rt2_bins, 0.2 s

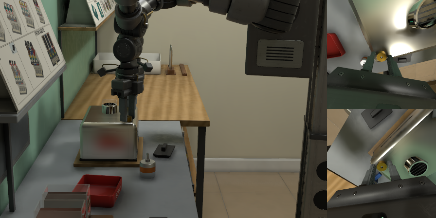R 520 -92 911, 0 0 -100, 32 95 1, 35. L 483 75 911, 0 0 -100, -32 -95 0, 35. Base. Camera 101 1509 1333, 18 -95 -26, -98 -19 2

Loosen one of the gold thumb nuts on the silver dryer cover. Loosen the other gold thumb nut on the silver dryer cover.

0 129 128 128 128 128 36 174 129 128 129 128 128 37 174 128 128 128
